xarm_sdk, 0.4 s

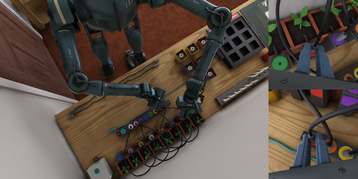R 564 113 60, 44 47 -76, 74 -67 1, 11. L 657 176 103, 60 -27 -75, -39 -92 2, 11. Base. Camera 563 -92 1040, -13 7 -99, 34 94 2
right.set_servo_cartesian([564.5, 112.7, 60.2, 179.6, -40.1, 47.8])
right.set_gripper_position(84)
left.set_servo_cartesian([656.7, 176.3, 103.2, 178.8, -41.0, -22.0])
left.set_gripper_position(85)
base.move(0.0, 0.0, 0.0)

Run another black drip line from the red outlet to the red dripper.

right.set_servo_cartesian([564.4, 112.5, 44.0, 179.6, -38.3, 47.8])
right.set_gripper_position(0)
left.set_servo_cartesian([656.0, 176.6, 87.3, 178.8, -39.4, -22.0])
left.set_gripper_position(0)
